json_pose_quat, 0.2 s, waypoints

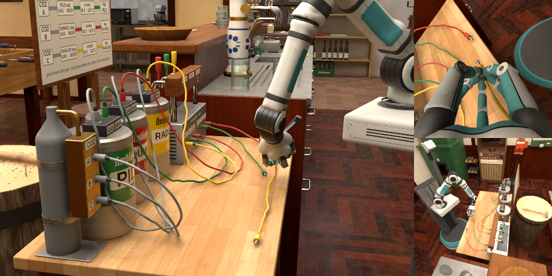R 383 162 69, 22 -70 -68, -20 65 -73, 10, tips 0 -12 143, 11 -4 143, 9 9 144, -9 10 144, -12 -4 143. Base. Camera -279 1492 547, 56 -79 -27, -82 -58 0
{"arm": {"position": [0.383, 0.162, 0.069], "rotation": [0.063, -0.138, 0.907, -0.393], "gripper": 0.010, "thumb": [0.000, -0.012, 0.143], "index": [0.011, -0.004, 0.143], "middle": [0.009, 0.009, 0.144], "ring": [-0.009, 0.010, 0.144], "little": [-0.012, -0.004, 0.143]}, "base": [0.000, 0.000, 0.000]}

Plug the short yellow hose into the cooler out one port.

{"arm": {"position": [0.402, 0.169, 0.071], "rotation": [0.064, -0.173, 0.908, -0.377], "gripper": 0.000, "thumb": [0.000, -0.005, 0.139], "index": [-0.001, 0.001, 0.134], "middle": [-0.001, -0.002, 0.134], "ring": [0.001, -0.001, 0.135], "little": [0.001, 0.000, 0.135]}}
